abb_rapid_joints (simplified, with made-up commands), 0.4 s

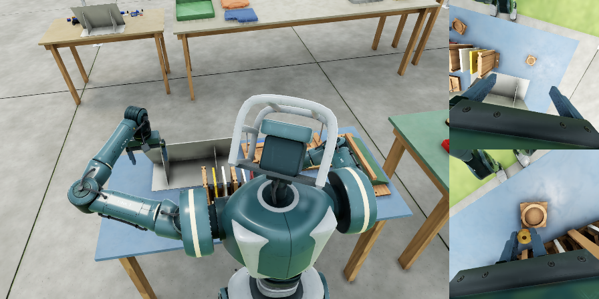R joints 72 19 -111 99 -112 68 -77, 364 -42 58, 0 -1 -100, 27 96 -1, 25. L joints 104 70 -89 101 -83 103 -149, 430 380 376, 0 0 -100, 0 100 0, 110. Torso joints 491. Base. Camera -424 159 1203, 72 -6 -69, -13 -99 -5
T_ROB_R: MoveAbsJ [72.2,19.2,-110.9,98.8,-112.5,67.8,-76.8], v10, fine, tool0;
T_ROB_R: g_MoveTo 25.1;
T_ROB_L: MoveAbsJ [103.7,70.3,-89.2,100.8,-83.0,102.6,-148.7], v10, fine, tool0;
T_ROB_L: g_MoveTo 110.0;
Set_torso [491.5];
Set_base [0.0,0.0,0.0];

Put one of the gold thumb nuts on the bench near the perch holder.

T_ROB_R: MoveAbsJ [77.6,21.7,-107.7,105.2,-107.9,72.5,-75.8], v150, fine, tool0;
T_ROB_R: g_MoveTo 0.0;
Set_base [0.0,-0.1,0.0];
